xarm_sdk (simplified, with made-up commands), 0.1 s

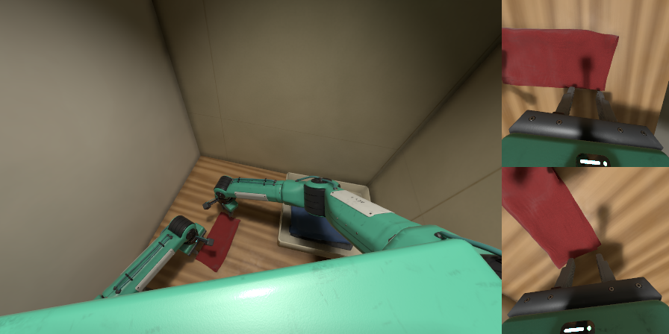R 541 42 53, -2 5 -100, 81 59 2, 42. L 395 174 50, -2 -7 -100, -79 61 -3, 42. Base. Head -9 52. Camera 130 -11 906, 61 -9 -79, -15 -99 0
right.set_servo_cartesian([541.1, 41.8, 53.4, 179.0, -3.0, 126.1])
right.set_gripper_position(325)
left.set_servo_cartesian([395.3, 173.7, 50.2, -178.5, -4.2, -127.5])
left.set_gripper_position(327)
base.move(0.0, 0.0, 0.0)
head.move(-8.6, 51.7)

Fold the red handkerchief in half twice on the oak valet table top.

right.set_servo_cartesian([533.4, 31.2, 53.3, 178.2, -5.5, 116.7])
right.set_gripper_position(324)
left.set_servo_cartesian([406.0, 170.3, 52.2, -178.6, -6.1, -127.5])
base.move(0.0, 0.1, 0.0)
head.move(-8.5, 51.8)
